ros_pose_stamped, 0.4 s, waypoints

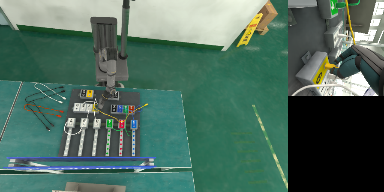R 434 -114 58, -6 -67 -74, 98 -17 7, 0, tips 10 31 104, 13 49 106, 5 38 53. Base. Camera 1003 18 1366, -44 20 -88, 14 98 15
pose: {position: {x: 0.4339, y: -0.1140, z: 0.0581}, orientation: {x: 0.721, y: 0.590, z: -0.254, w: 0.259}}
gripper: {position: 0.0003}
thumb: {thumb_x: 0.0097, thumb_y: 0.0306, thumb_z: 0.1037}
index: {index_x: 0.0132, index_y: 0.0489, index_z: 0.1058}
middle: {middle_x: 0.0052, middle_y: 0.0380, middle_z: 0.0531}
base: {forward: 0.0000, left: 0.0000, turn_left: 0.000}

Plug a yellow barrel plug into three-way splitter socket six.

pose: {position: {x: 0.4291, y: -0.1150, z: 0.0498}, orientation: {x: 0.684, y: 0.636, z: -0.239, w: 0.266}}
gripper: {position: 0.0011}
thumb: {thumb_x: 0.0170, thumb_y: 0.0616, thumb_z: 0.0877}
index: {index_x: 0.0202, index_y: 0.0145, index_z: 0.0847}
middle: {middle_x: 0.0051, middle_y: 0.0376, middle_z: 0.0529}
base: {forward: 0.0000, left: -0.0001, turn_left: 0.000}
